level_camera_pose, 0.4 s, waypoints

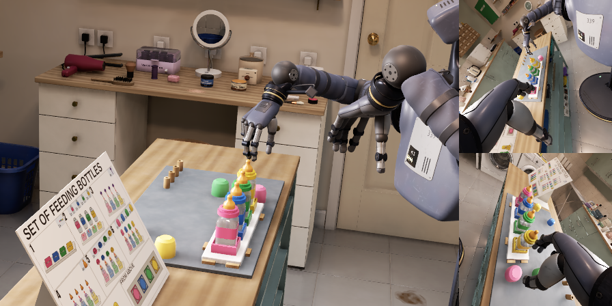R 127 631 1920, 0 100 -1, -62 -1 -79, 61, tips 15 9 125, 24 85 126, 6 84 125, -10 40 66, -21 39 59. L 286 441 1362, 0 100 0, 36 0 -93, 96, tips 15 12 123, 21 -106 124, 4 -106 125, -13 -107 122, -28 -104 102. Camera 784, 2 32 95, 100 -7 0
R532658730500600499438499421061t500500500i500500500m500500500r500500500l500500500 L571610590500600500536500407096t500500500i500500500m500500500r500500500l500500500

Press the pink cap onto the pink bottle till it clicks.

R532677733500600500443500418061t500499500l500501499
